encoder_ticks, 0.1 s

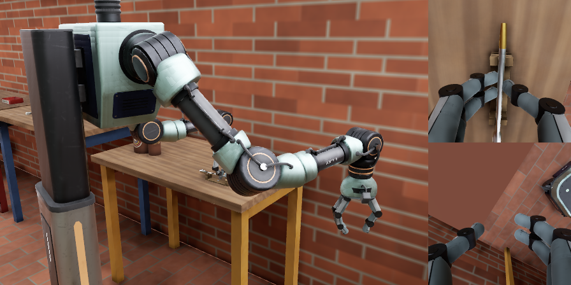R joints 20 34 77 32 -99 -148, 505 -473 105, 0 0 -100, -77 63 0, 39, tips 0 -29 146, 12 27 146, -12 27 146. L joints 25 -6 70 -5 -94 17, 550 189 38, 0 0 -100, -96 -27 0, 3, tips 0 11 145, 12 -9 147, -12 -9 147. Torso joints 766. Base. Camera -331 -1027 623, 55 79 -28, 82 -57 -1
2279,2432,2922,2411,922,363,39,0,-29,146,12,27,146,-12,27,146,2328,1981,2843,1990,975,2247,3,0,11,145,12,-9,147,-12,-9,147,766,0,0,2048

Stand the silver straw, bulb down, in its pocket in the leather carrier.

2278,2433,2924,2411,922,364,40,0,-30,145,12,28,146,-12,28,146,2324,1999,2924,2036,905,2235,0,0,1,141,12,-1,143,-12,0,143,766,0,0,2048
